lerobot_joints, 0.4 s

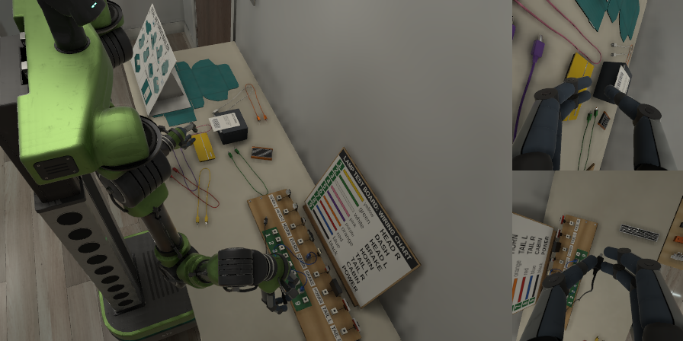R joints 59 9 144 46 -111 124, 348 -518 292, 25 -34 -91, -92 -38 -11, 6, tips 0 -9 146, 12 17 147, -12 10 145. L joints -63 -42 121 -93 -95 -87, 312 253 89, 65 50 -58, 56 21 80, 18, tips 0 18 145, 12 -17 146, -12 -17 146. Torso joints 604. Base. Camera 106 -749 1252, 27 53 -81, 93 -36 7
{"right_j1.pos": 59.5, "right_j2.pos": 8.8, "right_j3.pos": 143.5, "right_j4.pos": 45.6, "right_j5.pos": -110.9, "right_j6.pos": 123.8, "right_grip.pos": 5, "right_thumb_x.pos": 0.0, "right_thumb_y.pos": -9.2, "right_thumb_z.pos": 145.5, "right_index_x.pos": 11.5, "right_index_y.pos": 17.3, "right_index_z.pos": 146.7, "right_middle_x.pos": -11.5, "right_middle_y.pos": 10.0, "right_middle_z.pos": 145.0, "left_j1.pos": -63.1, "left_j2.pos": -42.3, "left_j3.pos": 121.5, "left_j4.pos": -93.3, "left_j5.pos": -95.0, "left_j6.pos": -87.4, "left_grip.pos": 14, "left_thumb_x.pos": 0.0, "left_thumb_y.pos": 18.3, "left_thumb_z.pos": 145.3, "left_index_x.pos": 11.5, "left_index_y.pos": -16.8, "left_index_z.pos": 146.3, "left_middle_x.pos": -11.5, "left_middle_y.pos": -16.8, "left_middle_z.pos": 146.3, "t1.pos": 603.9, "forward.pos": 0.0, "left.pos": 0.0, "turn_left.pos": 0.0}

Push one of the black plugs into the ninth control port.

{"right_j1.pos": 64.2, "right_j2.pos": 8.0, "right_j3.pos": 143.0, "right_j4.pos": 27.2, "right_j5.pos": -110.4, "right_j6.pos": 120.3, "right_grip.pos": 0, "right_thumb_x.pos": 0.0, "right_thumb_y.pos": 2.3, "right_thumb_z.pos": 141.0, "right_index_x.pos": 11.5, "right_index_y.pos": 17.6, "right_index_z.pos": 146.9, "right_middle_x.pos": -11.5, "right_middle_y.pos": -10.5, "right_middle_z.pos": 134.7, "left_j1.pos": -63.1, "left_j2.pos": -42.3, "left_j3.pos": 121.5, "left_j4.pos": -93.3, "left_j5.pos": -95.0, "left_j6.pos": -87.4, "left_grip.pos": 14, "left_thumb_x.pos": 0.0, "left_thumb_y.pos": 18.3, "left_thumb_z.pos": 145.3, "left_index_x.pos": 11.5, "left_index_y.pos": -16.8, "left_index_z.pos": 146.3, "left_middle_x.pos": -11.5, "left_middle_y.pos": -16.8, "left_middle_z.pos": 146.3, "t1.pos": 603.9, "forward.pos": 0.0, "left.pos": -0.1, "turn_left.pos": 0.0}
